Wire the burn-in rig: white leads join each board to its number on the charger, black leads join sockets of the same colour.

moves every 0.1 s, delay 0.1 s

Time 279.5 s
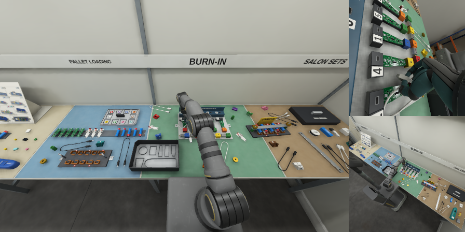C547 R525666382480598500567513427002t515528590i515549592m506537553e528592326 E500548

R503492501496482514500
R503492501497482514500
R503493501498483514500
R502493501498483514500
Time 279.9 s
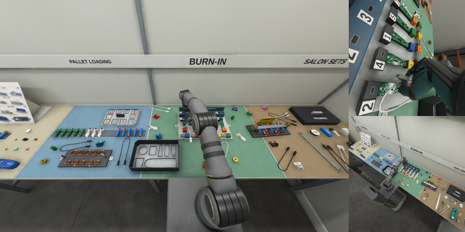C547 R525663382466593489578522442002t515528590i515549592m506537553e531590326 E500548

R501493501498482513500
R501493501499482513500
R502493502499482514500
R502493501499482514500
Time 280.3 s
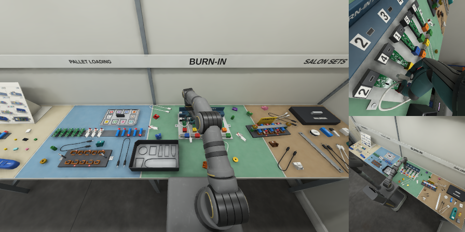C547 R525661382454586478585535459002t515528590i515549592m506537553e534588326 E500548

R502492501500482513500
R501492501501482513500
R501492502501482513500
R501493502501481513500
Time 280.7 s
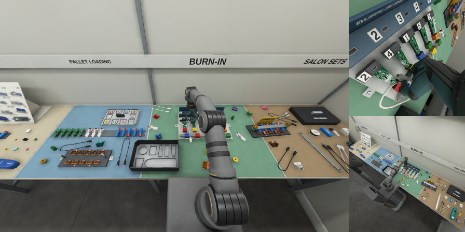C547 R525658382447578467585549478002t515528590i515549592m506537553e538587326 E500548

R501493502501481513500
R501493501502481513500
R500493501502482513500
R500493502503482512500e511500500
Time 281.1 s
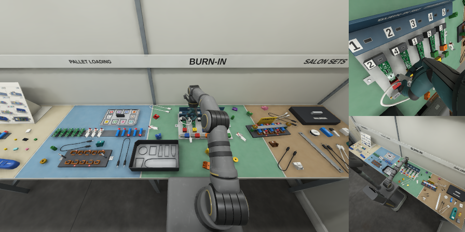C547 R525655383444570455578562499002t515528590i515549592m506537553e540587326 E500548

R500493502503482512500
R500493503504481512500
R500493502504481512500
R499493503505481512500
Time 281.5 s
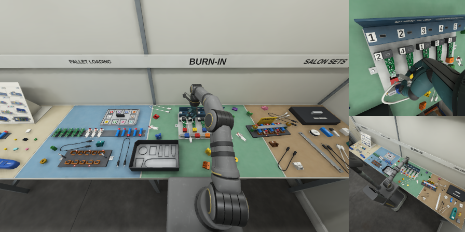C547 R525652383446563445566573518002t515528590i515549592m506537553e544587325 E500548

R500493503505482511500
R499492503505482511500
R499492503506481511500
R499492503506481511500
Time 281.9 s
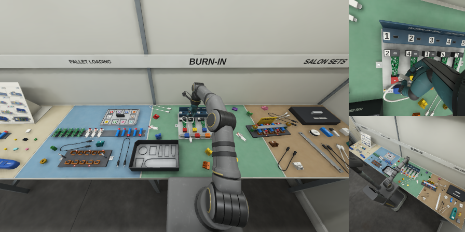C547 R524650384451560436549579536002t515528590i515549592m506537553e546587325 E500548

R499493504507481511500
R499493504507481510500
R498493504508481510500
R498493504508482510500
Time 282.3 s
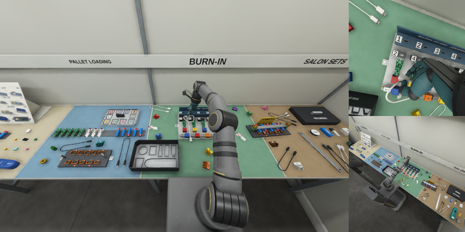C547 R524647385459559430528581552002t515528590i515549592m506537553e547587325 E500548

R498494504507483509500
R499496503505489506500
hold
hold
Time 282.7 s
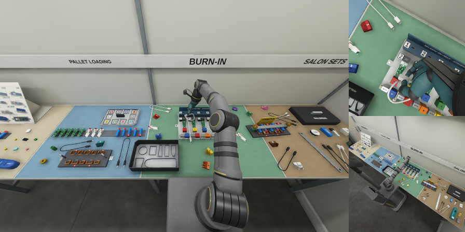C547 R524646386467561428507578563002t515528590i515549592m506537553e548588325 E500548

R501499500500500500500
hold
hold
hold
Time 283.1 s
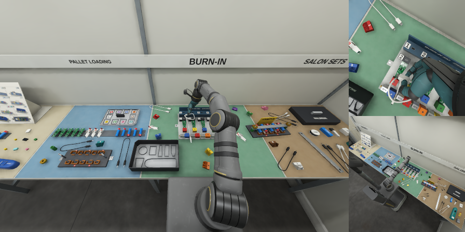C547 R524645386468562428506577563002t515528590i515549592m506537553e549587325 E500548

R499498501503494503500
R498496503507487506500
R498494505509482508500
R498494505510481508500
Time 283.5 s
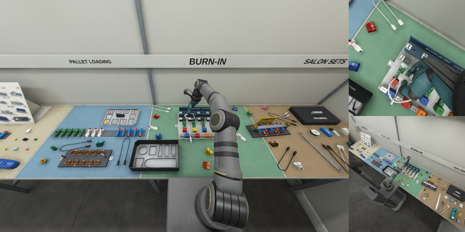C547 R523645387471563428500575566002t515528590i515549592m506537553e549587325 E500548

R498494505511482508500
R498495505511482508500
R498495505511482507500
R498495506512482507500
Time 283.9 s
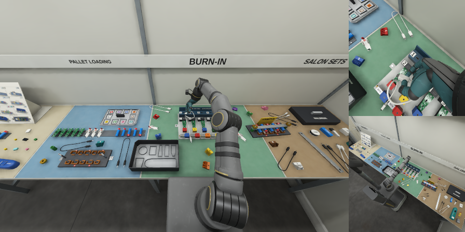C547 R523643389480570431477565572002t515528590i515549592m506537553e550587325 E500548

R497495506512482506500
R498496506513482506500
R498496505513483506500
R498496505513483506500
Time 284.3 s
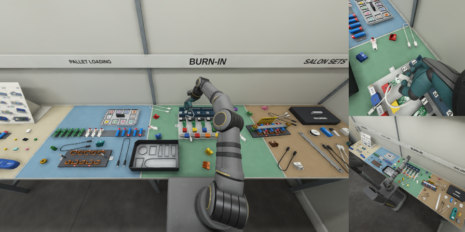C547 R522642391490578439456552573002t515528590i515549592m506537553e552586324 E500548

R498496505513483505500
R498498505514483504500
R498498505514483504500
R498498505515483504500
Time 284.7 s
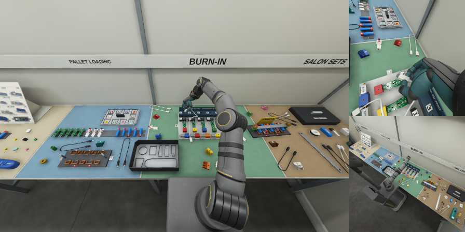C547 R521641393496587451437536569002t515528590i515549592m506537553e554585323 E500548

R498498505515484504500
R498499505515484503500
R498500505516484502500
R498500505516484502500
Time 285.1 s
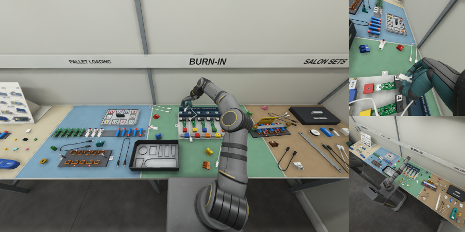C547 R521641396501595467423521560002t515528590i515549592m506537553e557583321 E500548

R498501504516485502500e514498494
R499502504516485502500e515500494
R499503503517485501500e515499493
R499504503517485500500
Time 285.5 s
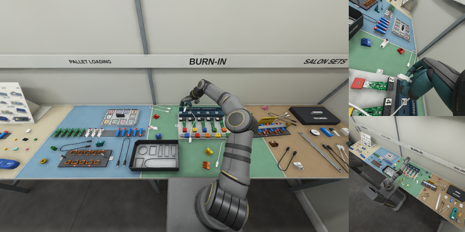C547 R520642398503599487412509547002t515528590i515549592m506537553e562582319 E500548

R499504502518486500500
R499505501518486500500
R500506500518486499500
R500507500518487498500
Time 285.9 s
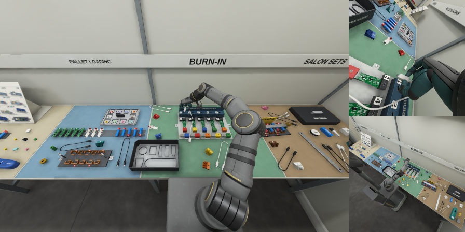C547 R520643400503599510405500531002t515528590i515549592m506537553e567581317 E500548

R500507500518487498500
R500507500518487498500
R500507499518487498500
R500508499518488497500
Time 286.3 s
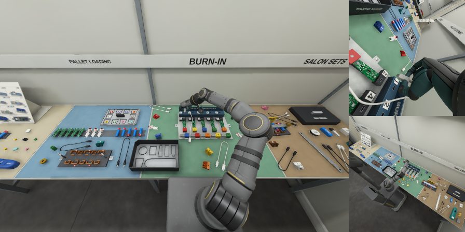C547 R519646400502595532401498514002t515528590i515549592m506537553e572582314 E500548

R500514500516491497500
R500522502512493498500
R499527503507496499500
R499527503
